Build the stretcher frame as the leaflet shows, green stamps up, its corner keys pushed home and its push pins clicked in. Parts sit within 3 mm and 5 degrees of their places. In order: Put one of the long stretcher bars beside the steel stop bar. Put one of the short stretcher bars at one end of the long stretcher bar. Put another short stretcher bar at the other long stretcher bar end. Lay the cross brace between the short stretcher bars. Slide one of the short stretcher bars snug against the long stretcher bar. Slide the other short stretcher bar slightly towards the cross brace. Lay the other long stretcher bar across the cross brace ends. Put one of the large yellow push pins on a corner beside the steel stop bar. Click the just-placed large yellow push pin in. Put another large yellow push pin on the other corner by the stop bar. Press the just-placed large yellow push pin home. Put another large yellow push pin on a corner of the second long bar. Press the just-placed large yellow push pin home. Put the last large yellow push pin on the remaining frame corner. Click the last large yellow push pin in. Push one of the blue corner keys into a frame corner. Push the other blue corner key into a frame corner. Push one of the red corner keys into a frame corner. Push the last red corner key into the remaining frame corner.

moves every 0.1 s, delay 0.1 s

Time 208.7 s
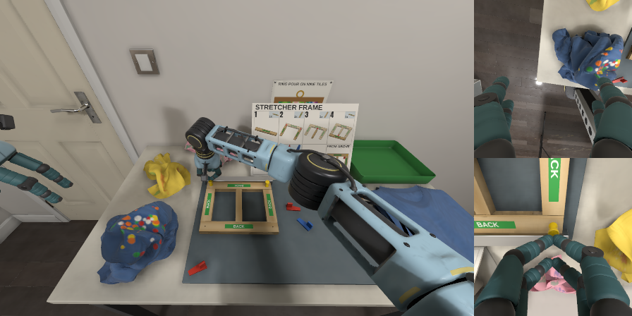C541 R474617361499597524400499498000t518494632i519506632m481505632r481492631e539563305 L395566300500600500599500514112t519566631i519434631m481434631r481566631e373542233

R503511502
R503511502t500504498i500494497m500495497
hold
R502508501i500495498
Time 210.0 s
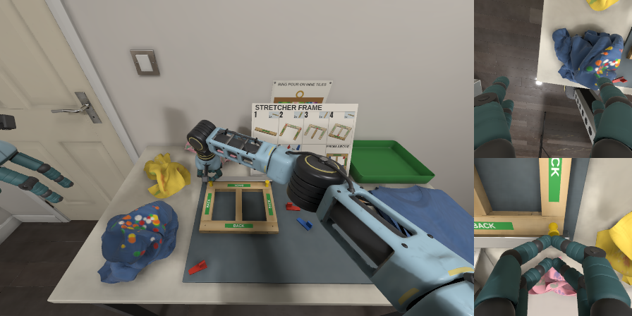C541 R474619363498597524400499498000t518492631i519504628m481505631r481493631e538564305 L395566300500600500599500514112t519566631i519434631m481434631r481566631e373542234

Rt500526483i500468476m500464471r500536472
Rt500537469i500456452m500454446r500546448
Rt500539466i500455447m500453442r500547444
Rt501538467i500456449
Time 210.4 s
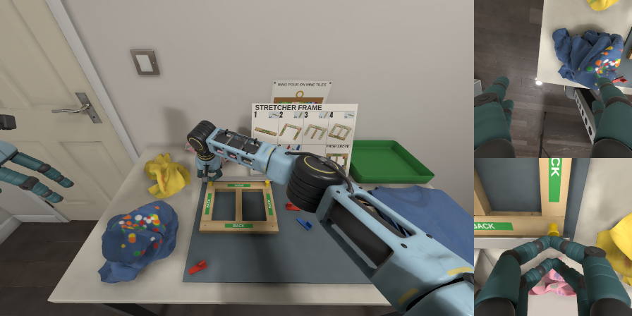C541 R475620363498597524400499498000t518493630i519502627m481503630r481494630e538564305 L395566300500600500599500514112t519566631i519434631m481434631r481566631e373542234

Ri500457451r500546445
Rt501539467m500454443
R502505499i500457451
R501499497t501540467i500456451
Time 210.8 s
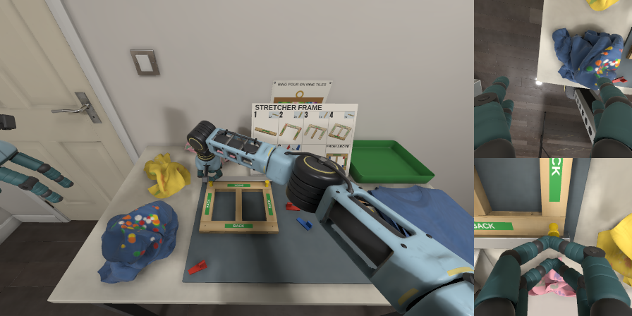C541 R475620363499597524400499498000t518493630i519501626m481503630r481495630e538564305 L395566300500600500599500514112t519566631i519434631m481434631r481566631e373542234

R500493496
R500488496
R505486496t500537471i500459456m500456450r500544452
R514490494t500521487i500477482m500473478r500528479
